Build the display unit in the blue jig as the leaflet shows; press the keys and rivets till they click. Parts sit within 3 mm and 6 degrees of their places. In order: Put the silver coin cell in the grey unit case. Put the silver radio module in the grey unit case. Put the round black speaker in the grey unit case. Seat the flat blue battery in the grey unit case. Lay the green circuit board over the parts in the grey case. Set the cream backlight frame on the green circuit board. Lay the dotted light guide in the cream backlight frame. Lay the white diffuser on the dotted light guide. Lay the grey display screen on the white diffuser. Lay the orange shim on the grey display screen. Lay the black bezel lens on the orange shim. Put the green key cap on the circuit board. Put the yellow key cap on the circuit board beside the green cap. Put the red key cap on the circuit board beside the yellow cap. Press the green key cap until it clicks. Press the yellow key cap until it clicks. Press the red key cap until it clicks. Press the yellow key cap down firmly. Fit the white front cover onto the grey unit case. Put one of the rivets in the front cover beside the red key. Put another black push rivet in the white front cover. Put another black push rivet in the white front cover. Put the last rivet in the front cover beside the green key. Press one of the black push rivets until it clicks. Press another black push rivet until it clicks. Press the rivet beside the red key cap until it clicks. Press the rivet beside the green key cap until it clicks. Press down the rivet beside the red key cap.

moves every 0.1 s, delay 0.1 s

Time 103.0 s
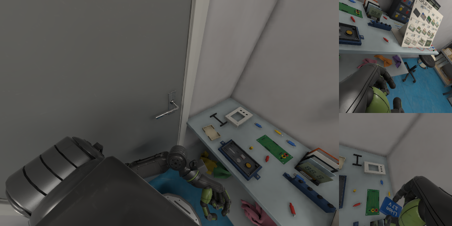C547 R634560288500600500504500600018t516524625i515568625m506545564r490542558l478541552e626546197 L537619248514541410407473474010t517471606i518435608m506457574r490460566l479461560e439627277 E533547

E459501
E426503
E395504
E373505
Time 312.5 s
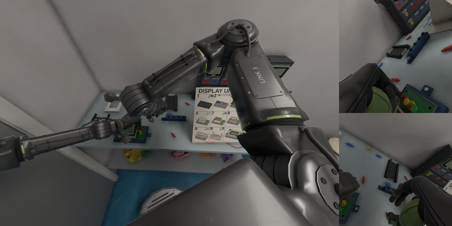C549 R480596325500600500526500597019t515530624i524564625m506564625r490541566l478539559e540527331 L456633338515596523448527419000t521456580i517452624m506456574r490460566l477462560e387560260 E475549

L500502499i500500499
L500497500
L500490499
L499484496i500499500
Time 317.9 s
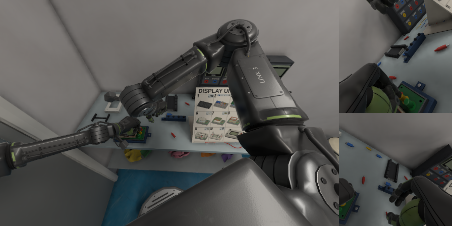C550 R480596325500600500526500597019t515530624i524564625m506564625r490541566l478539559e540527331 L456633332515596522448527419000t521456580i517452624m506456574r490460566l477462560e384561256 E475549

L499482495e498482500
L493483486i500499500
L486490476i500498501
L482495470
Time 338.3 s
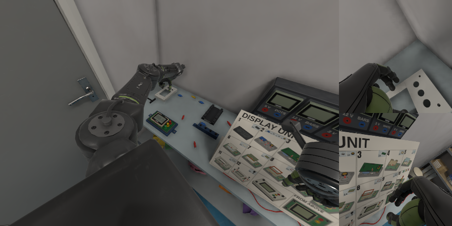C549 R590597264500600500600500494019t515530624i524564625m506564625r490541566l478539559e608527206 L491634432499600501579502438048t515489624i524420625m506431625r490460566l478461560e475563351 E553549

Lt500495500i500505500m500505500
Lt500495500i500505500m500505500
Lt500495500i500505500m500505500
Lt500495500i500505500m500505500
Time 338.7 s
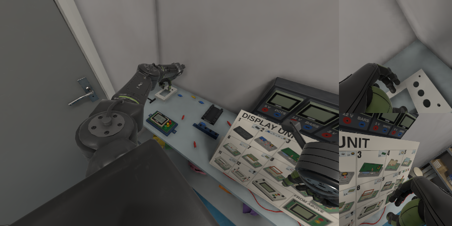C549 R590597264500600500600500494019t515530624i524564625m506564625r490541566l478539559e608527206 L491634432499600501579502438037t515483624i524426625m506437625r490460566l478461560e475563351 E553549

Lt500495500i500505500m500505500
Lt500495500i500505500m500505500
Lt500495500i500505500m500505500
Lt500494500i500505500m500505500
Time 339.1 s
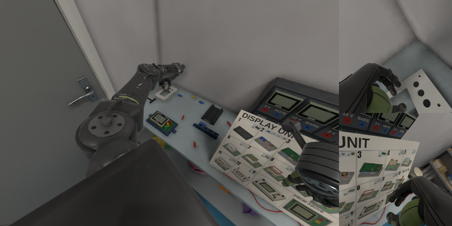C549 R590597264500600500600500494019t515530624i524564625m506564625r490541566l478539559e608527206 L491634432499600501579502438025t515477625i524432625m506444625r490460566l478461560e475563351 E553549

Lt500494500i500505500m500505500
Lt500494500i500505500m500505500
Lt500494500i500505500
L500497498t500501500i500497500m500491500
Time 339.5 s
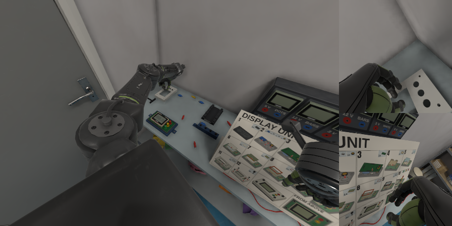C549 R590597264500600500600500494019t515530624i524564625m506564625r490541566l478539559e608527206 L491634432499600501579502438012t516470625i524438625m506449626r490460566l478461560e475563351 E553549

L504494494t499515500i500483500m500473500
L507491491t499527500i500471500m500464500
L506492493t500535500i500465500m500463501
Lt500530498i500471498m500468499
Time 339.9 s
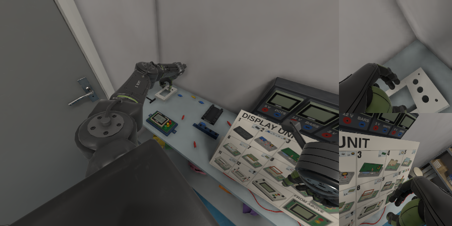C549 R590597264500600500600500494019t515530624i524564625m506564625r490541566l478539559e608527206 L493632431499600501579502438066t515494625i524411626m506414626r490460566l478461560e473561352 E553549

Lm500479499
hold
hold
hold
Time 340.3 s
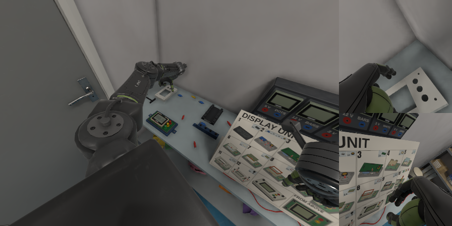C549 R590597264500600500600500494019t515530624i524564625m506564625r490541566l478539559e608527206 L493632430499600501579502438096t515512623i524394624m506394625r490460566l478461560e473561352 E553549

L499506498
L499514498
L500518498
L500518498500501501500
L500514498
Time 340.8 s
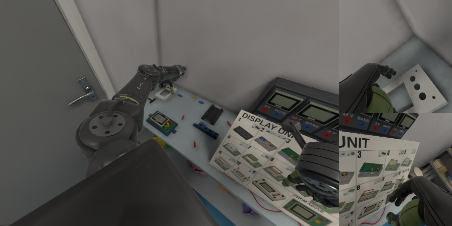C549 R590597264500600500600500494019t515530624i524564625m506564625r490541566l478539559e608527206 L493639430499600501579502438096t515512623i524394624m506394625r490460566l478461560e477566351 E553549

L500509498500500500500
L499504498
hold
hold
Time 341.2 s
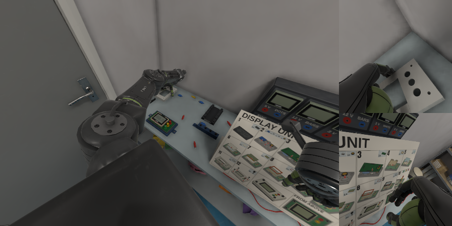C549 R590597264500600500600500494019t515530624i524564625m506564625r490541566l478539559e608527206 L493643430498600501579502438096t515512623i524394624m506394625r490460566l478461560e479568350 E553549

Lt500495501i500508502m500505500
Li500510502
Li500504501m500505500
Lm500505500
Lm500505500
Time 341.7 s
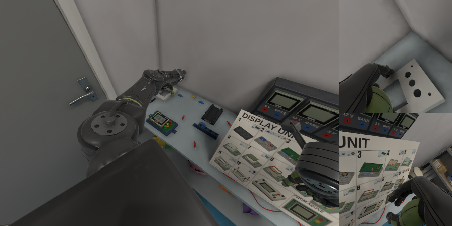C549 R590597264500600500600500494019t515530624i524564625m506564625r490541566l478539559e608527206 L493643430498600501579502438096t515510623i524398625m506399625r490460566l478461560e479568350 E553549

Lt500493502i499505501m500501500
Lt500486503i499509502m500504501r500499498l501500498
Lt500479503i499511502m500507500r500500497
Lt501477503i499512502m500510500l501500497
Lt501479503r500500497
Lr500500497l501500497
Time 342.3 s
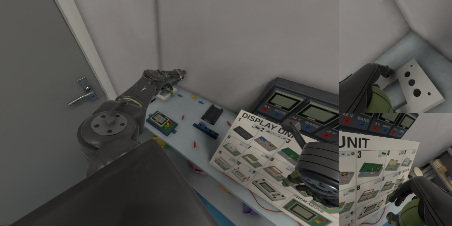C549 R590597264500600500600500494019t515530624i524564625m506564625r490541566l478539559e608527206 L493643430498600501579502438094t515507624i524399625m506399625r490460563l479461557e479568350 E553549

Lm500510501r500500497
hold
L500495498t500480503r500500497l500500498
L500491498
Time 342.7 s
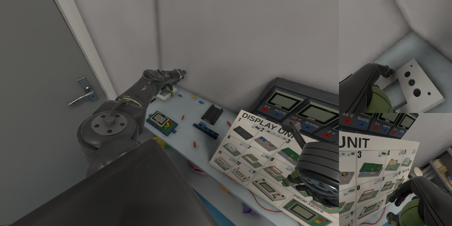C549 R590597264500600500600500494019t515530624i524564625m506564625r490541566l478539559e608527206 L493643430498600501578502438094t515508624i524399625m506399625r491460560l479461554e478568350 E553549

L499485498
L500482498i500512502r499499498l500499498
L499482498
L500484498
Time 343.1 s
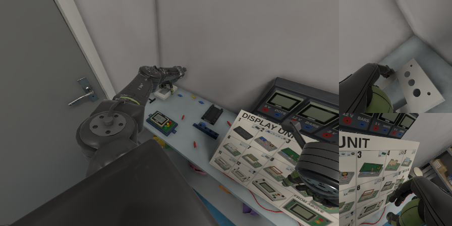C549 R590597264500600500600500494019t515530624i524564625m506564625r490541566l478539559e608527206 L493636430498600501578502438094t514508624i524399625m506399626r490460557l479460552e475564351 E553549

L499490498
L500495498r500498499l500499499
hold
hold
L500490491500501500500
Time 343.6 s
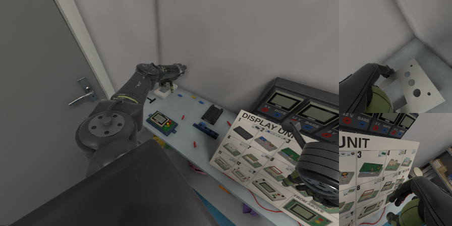C549 R590597264500600500600500494019t515530624i524564625m506564625r490541566l478539559e608527206 L493634430498600501579502438094t514508624i524399625m506399626r490458556l478459551e474562352 E553549

L499483484500502500500
L497485478500508500500e466483501
L498491473500514500500e461486498
L498496472500517500500e463489496
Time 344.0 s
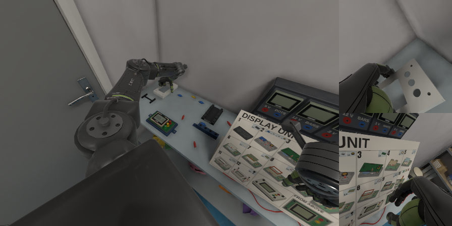C549 R590597264500600500600500494019t515530624i524564625m506564625r490541566l478539559e608527206 L493630425498600501575502434094t514508624i524399625m506399626r490458556l478459551e463557352 E553549

L499499472499518500500e468494495
L500499473499518500500
L499499474499518500500
L498499473500518500500
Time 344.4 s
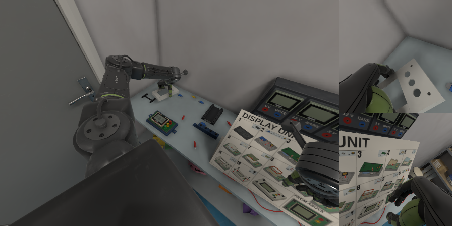C549 R590597264500600500600500494019t515530624i524564625m506564625r490541566l478539559e608527206 L492629412498600502551503414094t514508624i524399625m506399626r490458556l478459551e444553348 E553549

L499499473500518500500
L499499473499518500500
L499499474499518500500
L498499474500517500500
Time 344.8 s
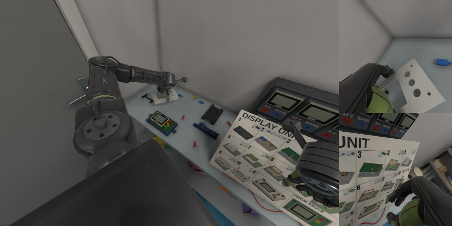C549 R590597264500600500600500494019t515530624i524564625m506564625r490541566l478539559e608527206 L492629401498600502526502403094t514508624i524399625m506399626r490458556l478459551e433553344 E553549

L498498474500517500500
L498498473500518500500
L499499473500518500500
L499499474499518500500
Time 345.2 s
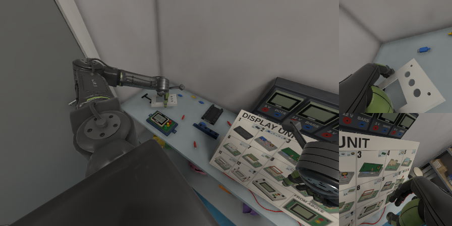C549 R590597264500600500600500494019t515530624i524564625m506564625r490541566l478539559e608527206 L491629391498600503502503400094t514508624i524399625m506399626r490458556l478459551e425552339 E553549

L498499474499518500500
L498499474500517500500
L499499474500517500500
L499499474500518500500
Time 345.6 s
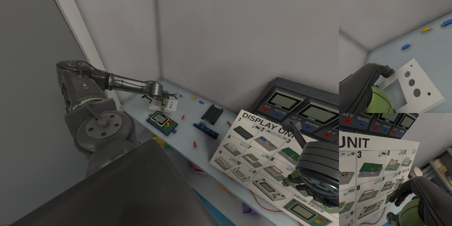C549 R590597264500600500600500494019t515530624i524564625m506564625r490541566l478539559e608527206 L491630379499600503472503404094t514508624i524399625m506399626r490458556l478459551e416551332 E553549

L498499474500518500500
L498499475499517500500t502480503r500499500e485498486
L499498476499516500500e487499486
L499498481500513500500
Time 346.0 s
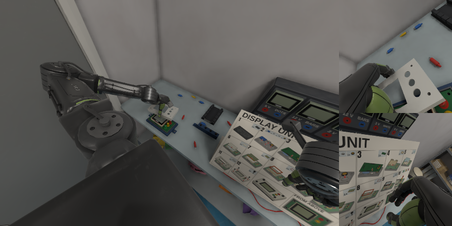C549 R590597264500600500600500494019t515530624i524564625m506564625r490541566l478539559e608527206 L490630368499600503447502415094t515508624i524399625m506399626r490457556l478459551e410550325 E553549

L499499486500509500500
L499499492
hold
hold
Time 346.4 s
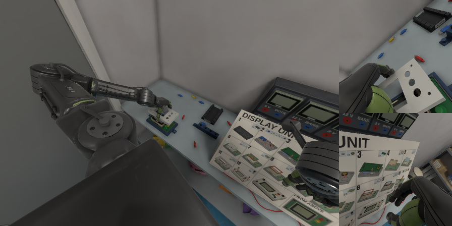C549 R590597264500600500600500494019t515530624i524564625m506564625r490541566l478539559e609527207 L490630363499600503438502422094t515508624i524399625m506399626r490457556l478459551e408549324 E553549

Lt500481502m499510500
hold
hold
L500499499
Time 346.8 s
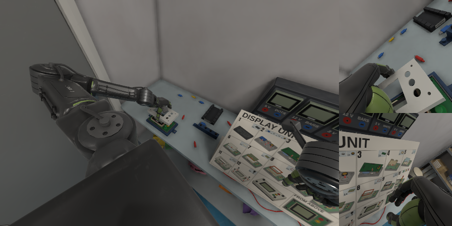C549 R590597264500600500600500494019t515530624i524564625m506564625r490541566l478539559e608527207 L490630363499600503438502421093t515508624i524400625m506400625r490457556l478459551e408549323 E553549

L500500499
hold
hold
hold
L498499492500501500500
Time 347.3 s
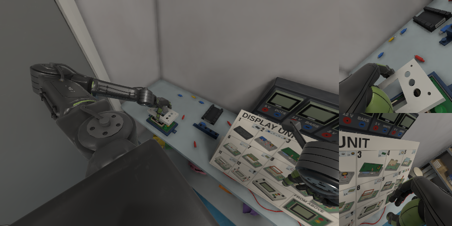C549 R590597264500600500600500494019t515530624i524564625m506564625r490541566l478539559e608527207 L490630363499600503438502421093t515508624i524400625m506400625r490457556l478459551e408549324 E553549

L496501485t499481503
L495502481500501499500
L496504482
L497508488
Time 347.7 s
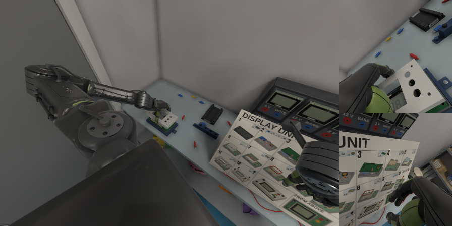C549 R590597264500600500600500494019t515530624i524564625m506564625r490541566l478539559e609527207 L488632357500600503437502422094t514508624i524400625m506400625r490457556l478459551e406548321 E553549

L499510495
L500506498500501500500
L501501499
L500499499
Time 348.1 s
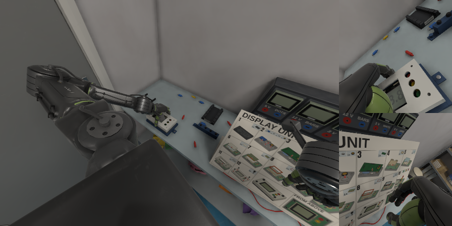C549 R590597264500600500600500494019t515530624i524564625m506564625r490541566l478539559e608527206 L488635355500600503437502423094t514508624i524400625m506400625r490457556l478459551e407549322 E553549

hold
hold
L498499499501499498500
L497500499502499497500
L498499498502499496500
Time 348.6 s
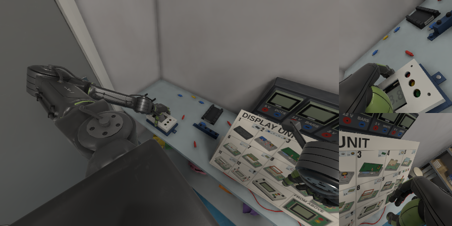C549 R590597264500600500600500494019t515530624i524564625m506564625r490541566l478539559e608527207 L487635356502600504437504422094t514508624i524400625m506400625r490457556l478459551e405549320 E553549

L498499498501499496500
L499501498
L500503499t502481503
L501502500501500500500
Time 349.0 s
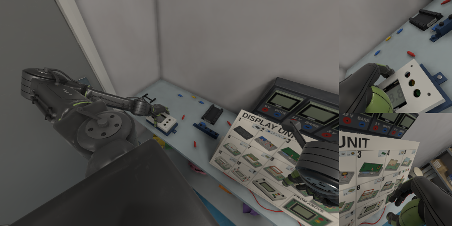C549 R590597264500600500600500494019t515530624i524564625m506564625r490541566l478539559e609527207 L487636355506600505438508422094t514508624i524400625m506400625r490457556l478459551e405550319 E553549

L502500499
L503499499
L503499499
L502499499500500501500
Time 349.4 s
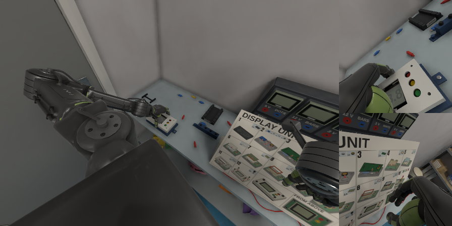C549 R590597264500600500600500494019t515530624i524564625m506564625r490541566l478539559e609527207 L488637356506600506438508422094t515508624i524400625m506400625r490457556l478459551e405551320 E553549

L502500499499500503500
L502501499499500504500
L501502499499500504500
L500503499
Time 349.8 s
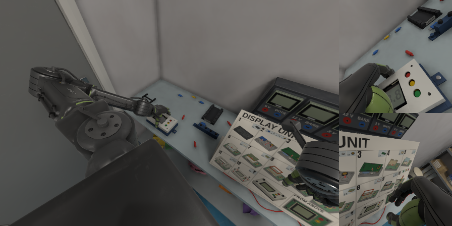C549 R590597264500600500600500494019t515530624i524564625m506564625r490541566l478539559e609527207 L488637356503600505438505422094t515508624i524400625m506400625r490457556l478459551e407551322 E553549

L499504499500500501500
L499502499
hold
hold
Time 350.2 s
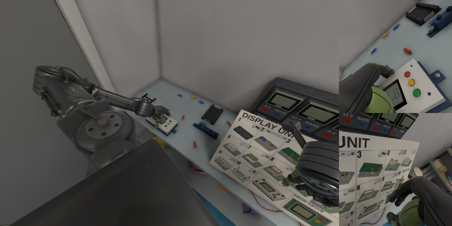C549 R590597264500600500600500494019t515530624i524564625m506564625r490541566l478539559e608527207 L488639356500600504438503422094t515508624i524400625m506400625r490457556l478459551e408551324 E553549

Lt500491502i500506501m500504500
Lt500501500i500501500m500501500
Lt500502500i500498500m500498500
Lt500503499i500496500m500496500
Lt501503499i500494499m500494500r500501502l500501501
Lr500500504l500502505
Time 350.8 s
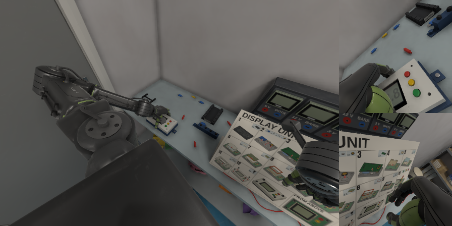C549 R590597264500600500600500494019t515530624i524564625m506564625r490541566l478539559e608527207 L488639356500600504438503422096t515513623i524395624m506396625r490457556l478459551e408551324 E553549

Lt501501500i499498499m500498500r500501505
L500499499t500499501i499500500r500501503
Li500501501r500503504
Li500501501l501500502
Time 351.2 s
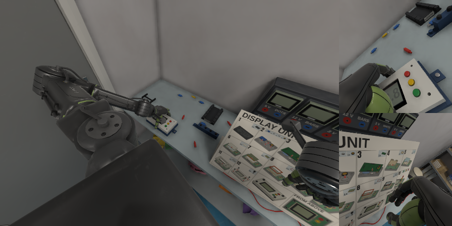C549 R590597264500600500600500494019t515530624i524564625m506564625r490541566l478539559e608527207 L488639356500600504438503422096t515513623i524393624m506394625r490459562l478461556e408551324 E553549

Lr500502503
Lr500500502
Li500502501l500500502
Lt500499501r500499501
Lr500499501l500500502
hold
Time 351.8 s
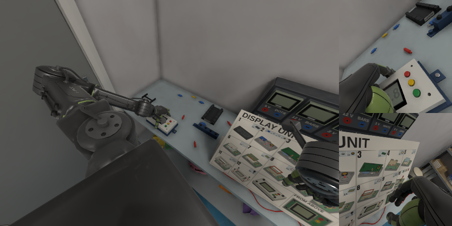C549 R590597264500600500600500494019t515530624i524564625m506564625r490541566l478539559e608527207 L488639356500600504438503422096t515514623i524393624m506394625r490460565l479461558e408551324 E553549

L499496499t500496501r500500501
L500489499t500496502i500502501
L500482499t500496502
L500478499
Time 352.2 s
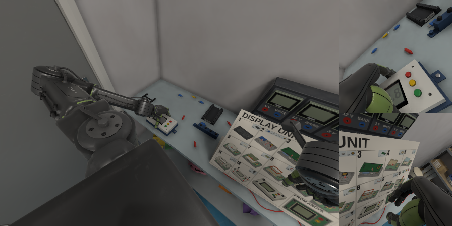C549 R590597264500600500600500494019t515530624i524564625m506564625r490541566l478539559e608527207 L488636356500600504438503422096t515511623i524395625m506394625r490460566l479461560e407549322 E553549

L500482499t500501500i500499500
L500491499t500502499
Li500499500
hold
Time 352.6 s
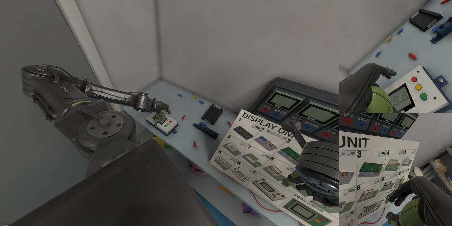C549 R590597264500600500600500494019t515530624i524564625m506564625r490541566l478539559e609527207 L488630356500600504438503422096t515512623i524396625m506394625r490460566l479461560e405548320 E553549

hold
L500498499m500501500
Li498499500m499515500
Li495500499m499547485
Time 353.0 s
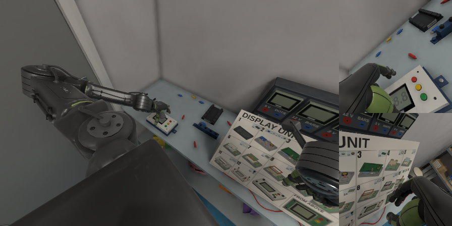C549 R590597264500600500600500494019t515530624i524564625m506564625r490541566l478539559e608527207 L488630356500600504438503422096t515512623i524395624m506394625r490460566l479461560e405548320 E553549

Li493500499m499556465
Li494499499m501543453
Lm501519463
Lm501505483
